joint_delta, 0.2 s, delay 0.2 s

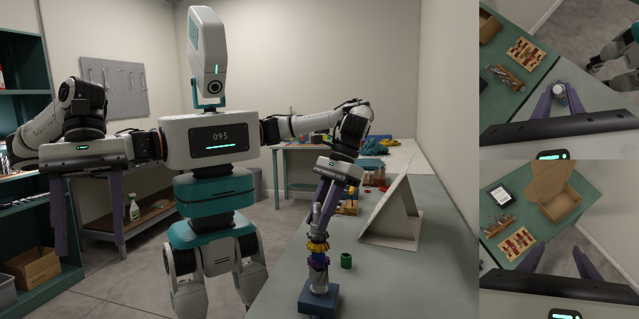R joints 104 62 -81 94 -100 89 39, 570 -382 1121, 46 -7 -88, -14 -99 0, 72. L joints 104 46 -103 96 -61 68 -49, 478 118 1007, -3 -45 -89, -100 6 0, 33. Torso joints 375. Base. Camera 1089 -342 1325, -90 39 -19, 41 91 -7

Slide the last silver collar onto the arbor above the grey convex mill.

R500499500499500500500500 L492501498502495492498515 B500500500
